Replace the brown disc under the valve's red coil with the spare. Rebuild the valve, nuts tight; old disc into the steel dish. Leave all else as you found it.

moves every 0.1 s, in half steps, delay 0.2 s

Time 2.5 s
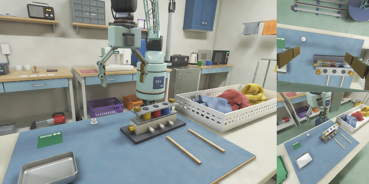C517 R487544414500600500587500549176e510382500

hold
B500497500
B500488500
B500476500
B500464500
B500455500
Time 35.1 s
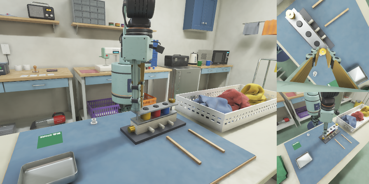C517 R503554383500600501483501401027e495384463

R500500500500422500500
R501500502500422500500
R501500502500422500500
R501500502500422500500
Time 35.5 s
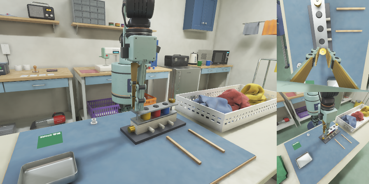C517 R503554383501600500549500413027e494384463

R501500502500422500500
R500500503500422500500
R500500503500422500500
R500500503500422500500
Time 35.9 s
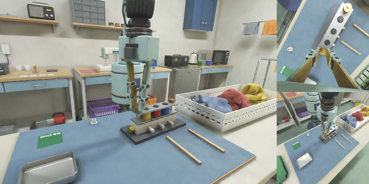C517 R503554383500600500590500456027e495384463

R500500503500422500500
R500500503500422500500
R500500503500422500500
R500500503500422500500
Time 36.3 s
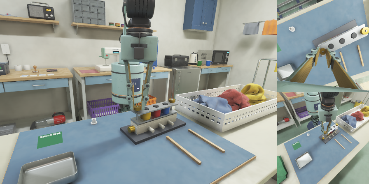C517 R503554383500600500600500507027e495384463

R500500503500422500500
R500500503500422500500
R498500501500422500500
R498500501500422500500
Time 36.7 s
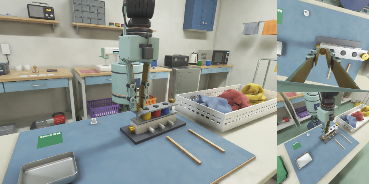C517 R503554383501600500578500563027e495384463

R498500501500422500500
R498500501500422500500
R498500501500422500500
R498500501500422500500
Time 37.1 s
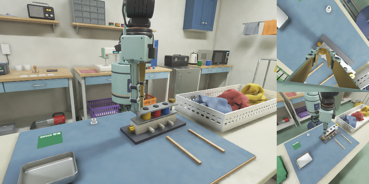C517 R503554383501600500528500596027e494384463

R498500501498422501500
R498500501498422501500
R498500501500422500500
R498500501500422500500
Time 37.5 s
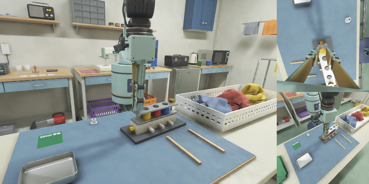C517 R503554383500600500469500595027e495384463

R498500501500422500500
R498500501500422500500
R498500501500422500500
R498500501500422500500
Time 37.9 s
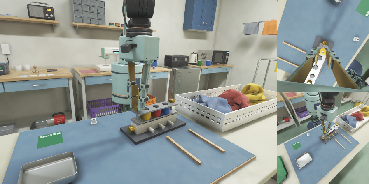C517 R503554383501600500420500561027e495384463

R500500500500440500500
R500500500500472500500
hold
hold
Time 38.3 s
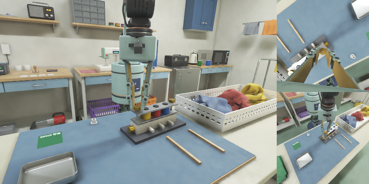C517 R503554383501600501401500515027e495384463

R500500500500504500509
R500500500500512500500
R500500500500538500500
R500500500500566500500
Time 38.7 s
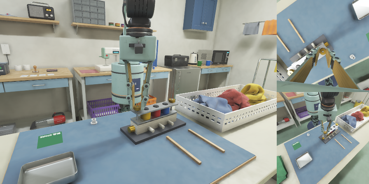C517 R503554383501600501402500518033e495384463

R500500500500578500500
R500500500500582500500
R500500500500580500500
R500500500500580500500
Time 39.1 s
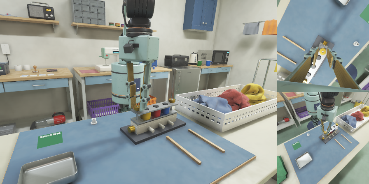C517 R503554383501600500421500562036e495384463

R498500501501580502500
R498500501501580502500
R500500500500578500500
R502500499500578500500
